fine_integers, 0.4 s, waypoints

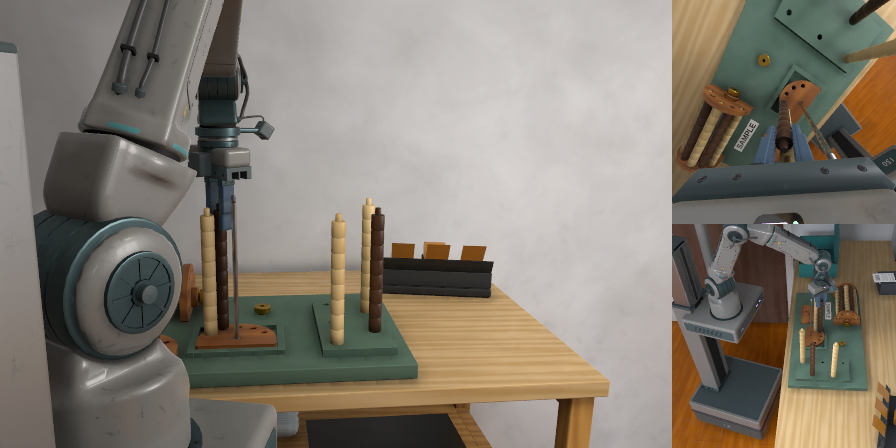R 527 51 227, 0 0 -100, -61 -80 0, 21. Base. Camera -384 -264 431, 97 13 -21, 14 -99 1
52700,5062,22673,-29751,10035,-57,2077,0,0,0

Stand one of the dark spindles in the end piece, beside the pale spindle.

52633,5069,22147,-29734,10045,-45,0,-7,0,2
